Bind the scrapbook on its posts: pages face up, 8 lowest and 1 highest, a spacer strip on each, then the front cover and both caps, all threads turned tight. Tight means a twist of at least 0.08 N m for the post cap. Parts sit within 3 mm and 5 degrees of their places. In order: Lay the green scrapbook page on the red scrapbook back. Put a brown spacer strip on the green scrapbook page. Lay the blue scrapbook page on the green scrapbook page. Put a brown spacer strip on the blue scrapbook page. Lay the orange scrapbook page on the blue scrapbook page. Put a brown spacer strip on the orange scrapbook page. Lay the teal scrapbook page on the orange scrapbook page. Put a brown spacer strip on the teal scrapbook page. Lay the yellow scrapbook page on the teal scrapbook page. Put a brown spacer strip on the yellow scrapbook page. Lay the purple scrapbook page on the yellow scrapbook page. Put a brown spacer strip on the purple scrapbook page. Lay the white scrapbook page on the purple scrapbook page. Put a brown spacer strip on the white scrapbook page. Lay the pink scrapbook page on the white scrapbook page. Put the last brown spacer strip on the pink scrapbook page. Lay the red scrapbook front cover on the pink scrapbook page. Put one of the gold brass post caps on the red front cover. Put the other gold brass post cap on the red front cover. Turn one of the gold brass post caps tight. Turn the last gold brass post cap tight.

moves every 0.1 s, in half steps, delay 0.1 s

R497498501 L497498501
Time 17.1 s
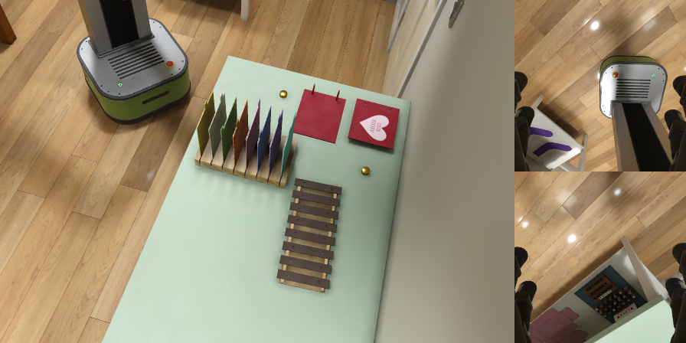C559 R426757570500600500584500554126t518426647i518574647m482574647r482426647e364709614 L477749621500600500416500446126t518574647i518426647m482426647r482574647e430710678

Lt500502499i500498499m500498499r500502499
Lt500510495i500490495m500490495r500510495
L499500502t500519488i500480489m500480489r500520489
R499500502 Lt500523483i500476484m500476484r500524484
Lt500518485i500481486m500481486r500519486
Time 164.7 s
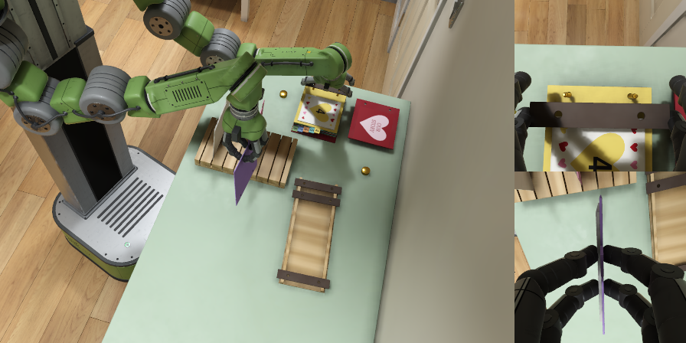C559 R507742408505600498592494461000t519493646i518508646m482508646r482493646e431706417 L571787504514587548596500472126t518571647i518429647m482427645r482574645e488745491

L504510523r500473506
L504512518m500527506
L500516506r500472506
L497520501m500528506
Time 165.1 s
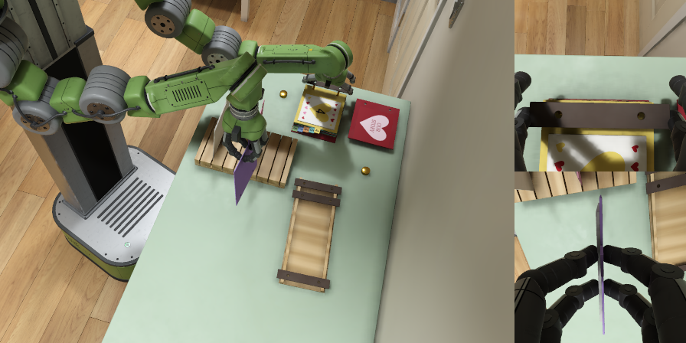C559 R507742408505600498592494461000t519493646i518508646m482508646r482493646e431706417 L573790508514587548596500472126t518571647i518429647m482427646r482574645e489745493

L496526499r500471506
L496526499t500506498i500494498m500522506r500478506
L496520499t500512495i500488495m500515505r500485505
L497512501t500516491i500484491m500506501r500494501
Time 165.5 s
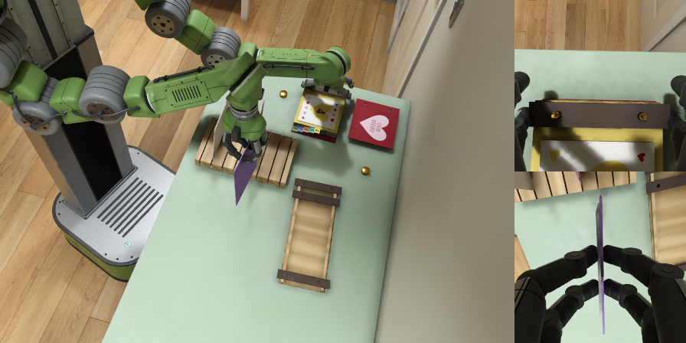C559 R506742408505600498592494461000t519493646i518508646m482508646r482493646e431706417 L573796508514587548596500472126t518574646i518426646m482426645r482574646e488746493

Lt500512493m500503500r500497500
Lm500501499r500499499
Li500497498m500499499r500502498
Lm500496498r500504498
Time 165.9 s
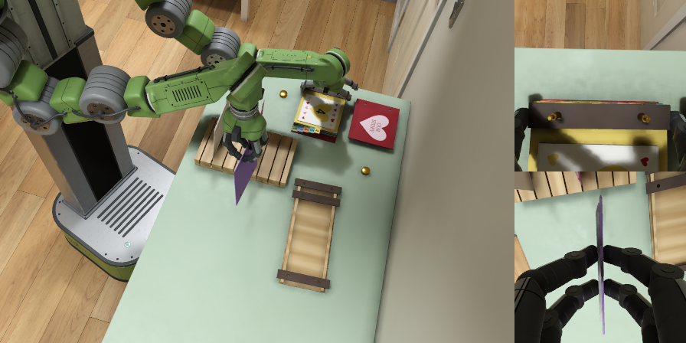C559 R507742408505600498592494461000t519493646i518508646m482508646r482493646e431706417 L573797508514587548596500472126t518588638i518413638m482425644r482575644e488746493

Lm500494497r500506497
Lm500491496r500509496
Lm500491496r500509496
Lm500493497r500507497
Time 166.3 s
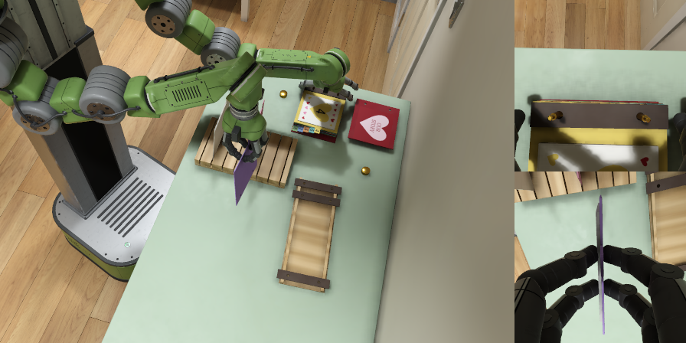C559 R506742408505600498592494461000t519493646i518508646m482508646r482493646e431706417 L573797508514587548596500472126t518589638i518412638m482417641r482582640e488746493

R512492509505508498500 L498490499m500496498r500504498
R534486523515520495500 L496478499t500497501i500502501m500501500r500500501
R560486544527534491500 L494456500490502503500m500501501r500499501
R579488562540546489500 L487436500476504506500t500498501
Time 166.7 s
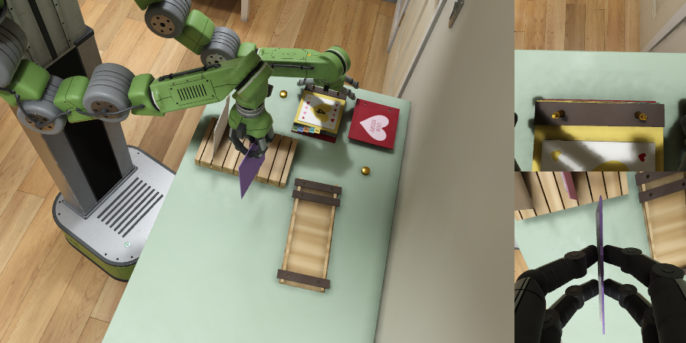C559 R512740412508600505588496452000t519493646i518508646m482508646r482493646e433704417 L572794508514587547596500472126t518587638i518413638m482414639r482587639e488746493

R585500576548552490500e548498492 L477428498457504512500i500501501e506488513
R581514586553556494500 L467428498437506515500
R570530592558556500500 L463434501423508516500
R561540595558556505500 L461442501421510517500
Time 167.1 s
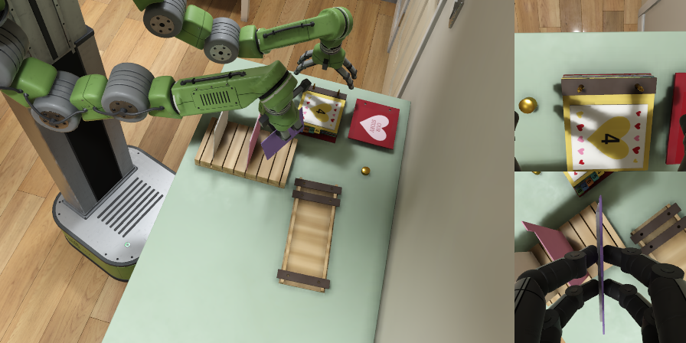C559 R531742430519592535562517424000t519493646i518508646m482508646r482493646e443702416 L567780507508599512595496468126t518586639i518414639m482414639r482586639e489744500

R551552598558554511500 L461456501423510516500
R544558600559552518500e514550514 L464468499428508516500
R537562601560548522500e513554516 L473480498446506512500
R529560600560546527500e509558521 L486488497471502504500e502476522
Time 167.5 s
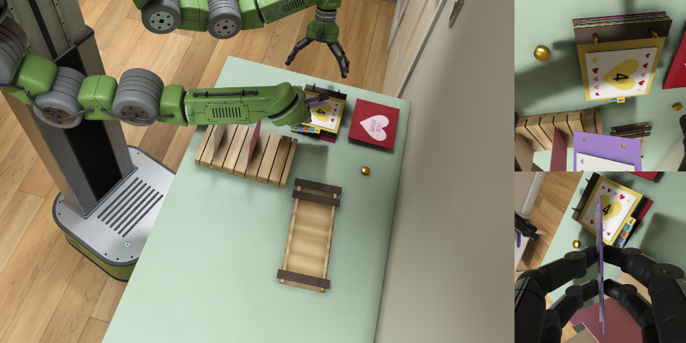C559 R542753453528574562526556421000t519493646i518508646m482508646r482493646e447709418 L560771505496591460593489466126t518586639i518414639m482414639r482586639e488734514

R519554599559540526500 L493496497489500502500
R512542594552530520500 L494496498
R505528568536518511500
R499512536520508503500
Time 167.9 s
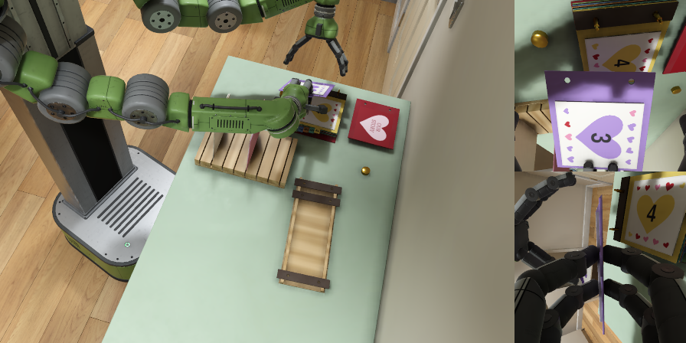C559 R547763474534551579496585447000t519493646i518508646m482508646r482493646e449718423 L559771505495588452593487466126t518586639i518414639m482414639r482586639e488731517

R496502516
hold
hold
hold
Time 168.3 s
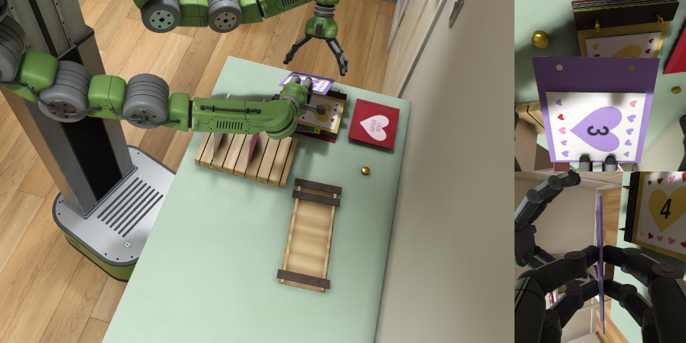C559 R547764477535547581494587452000t519493646i518508646m482508646r482493646e449720425 L559771505495588452593487466126t518586639i518414639m482414639r482586639e488731517

L493508495
L490522492497500501500
L490532486
L492534482t500498502i500502502m500505503r500496503
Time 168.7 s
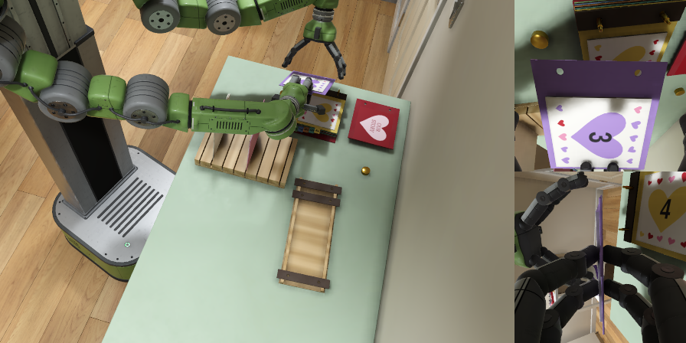C559 R547764477535547581494587452000t519493646i518508646m482508646r482493646e449720425 L558774503494587451593487466126t518586639i518414639m482414639r482586639e487733516

L494526483498500499500t500493505i500508505m500510506r500490506
L495514490t500488507i500512507m500514507r500486507
L495504496t500488506i500513506m500513505r500486505
Lt500491503i500511503m500505502r500495502
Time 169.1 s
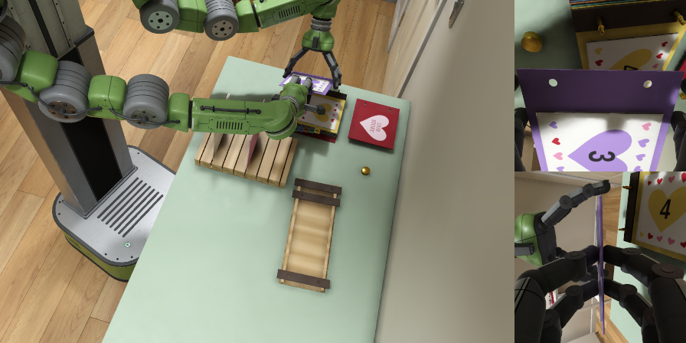C559 R548764477535547581494587452000t519493646i518508646m482508646r482493646e449720425 L557780501494587451593487466126t518577645i518423644m482424645r482576645e486737515

Lt500499500i500501501m500501501r500499501
Lt500501499i500506502m500507503r500493503
Rt500517491i500473483m500473485r500527483 L498498499t500497501i500512505m500514505r500486505
Rt500506498i500490496m500490496r500510496 Lt500493502i500516505m500517505r500483505
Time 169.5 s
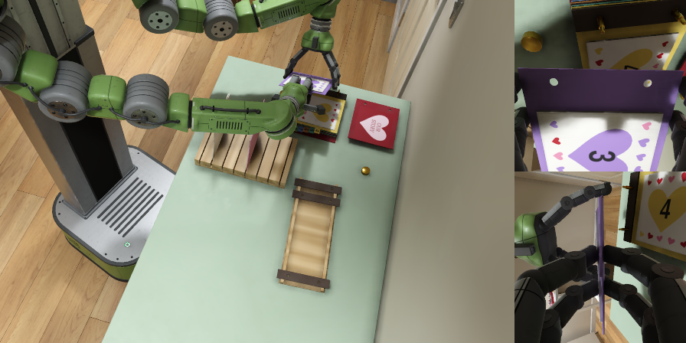C559 R547764477535547581494587452000t519493646i518508646m482508646r482493646e449720425 L557780501494587451593487466126t518576645i518425645m482425646r482576645e486737515

R497498501t500499500i500501500m500501500r500499500 L499498502i500513505m500515505
R499500504t500499500i500501500r500499500 L499500504t500493503i500512504m500514504
Rt500499499i500501499m500501499r500499499 L500500506r500484505
R490492492t500498499i500502499m500501499r500499499 L501502509
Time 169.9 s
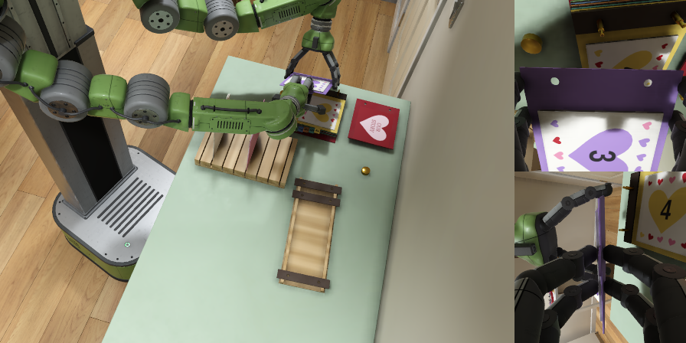C559 R548764477535547581494587452003t519491647i518510646m482510647r482491647e449720425 L557780501494587450593487466126t518575646i518426646m482426646r482575646e486737515

R484484475t500496500i500504500m500504500r500495500 L502504511502498501500
R479476460t500496500i500505501m500504500r500495500 L506504507509498499500
R477472457i500503501 L515504499520498499500
R483480470 L526510482539494498500
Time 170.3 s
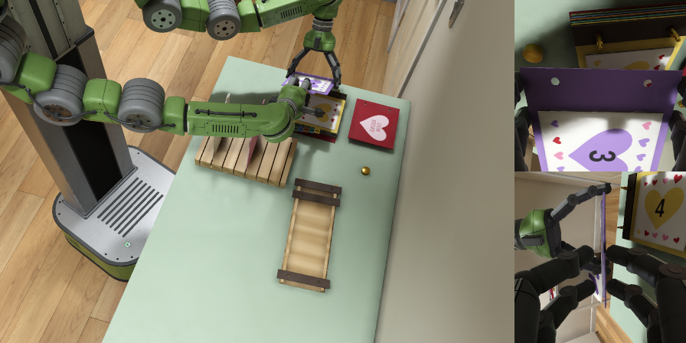C559 R545761471536547581494587452011t519487646i518514646m482513646r482487646e446721423 L559782503495589454594489467126t518575646i518426646m482426646r482575646e487737516

R492492488 L534520466557490496500
L536530460558490494500
L530536466549492495500
L516526480532496495500
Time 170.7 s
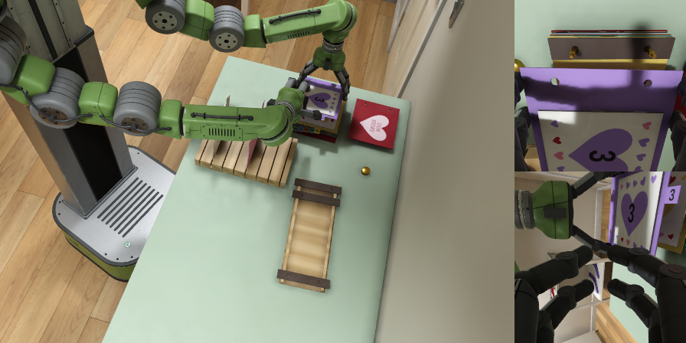C559 R544759469536547581494587452012t519486646i518514646m482514646r482486646e444722421 L567788498498599490596499470126t518575646i518426646m482426646r482575646e491738505

L505510493
L498500499503500497500
hold
hold
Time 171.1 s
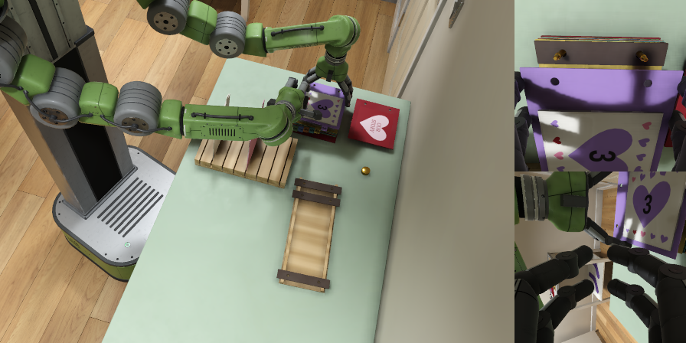C559 R544759469535547581494587452012t519486646i518514646m482514646r482486646e444722421 L569790496500600500596500471126t518575646i518426646m482426646r482575646e492739501

hold
Lt500492502i500511503m500513504
L496498499
L496498505
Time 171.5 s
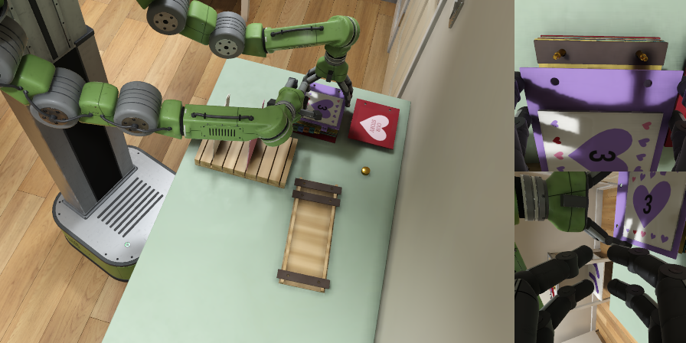C559 R544759469535547581494587452012t519486646i518514646m482514646r482486646e444722421 L569791496500600500596500471126t518575646i518426646m482426646r482575646e492739500

L499496515502500501500i500511504r500483506
L501498520
L504504518
L501510513
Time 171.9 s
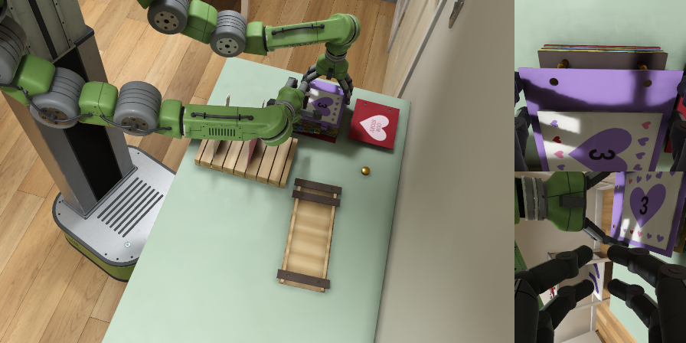C559 R544759469535547581494587452012t519486646i518514646m482514646r482486646e444722421 L570791499500600501596501471126t519574645i518426646m482426646r482575646e493739501

L498514506
L497518501503500499500
L496520499
L496518499t500497501i500506502m500507502r500492502
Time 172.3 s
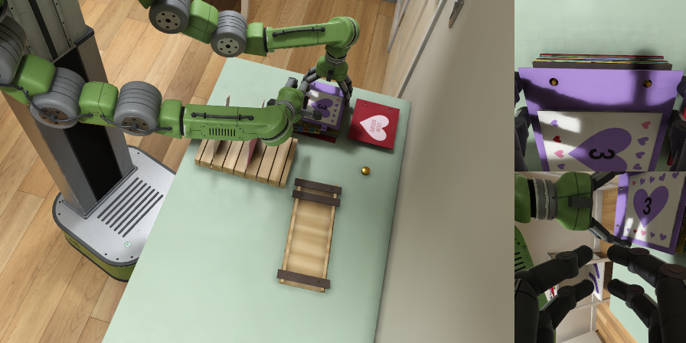C559 R544759469535547581494587452012t519486646i518514646m482514646r482486646e444722421 L570795501499600502596501471126t519574645i518425646m482426646r482575646e493739502

L497514501t500501500i500500501m500500501r500500501
L497510501i500499500m500499500r500501500
Lt500501500i500499499m500499500r500501499
Lt500502500i500498499m500499499r500501499
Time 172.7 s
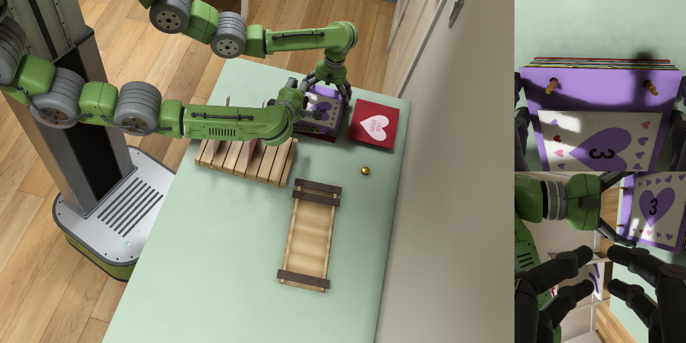C559 R544759469535547581494587452012t519486646i518514646m482514646r482486646e444722421 L570798501500600502596501471126t519576645i518424646m482424646r482577646e493740502

Lt500503499i500497498m500498498r500502498
Lt500508495i500492495m500493495r500508495
Lt500511492i500489492m500488492r500512491
Lt500509494i500491494m500490494r500509494
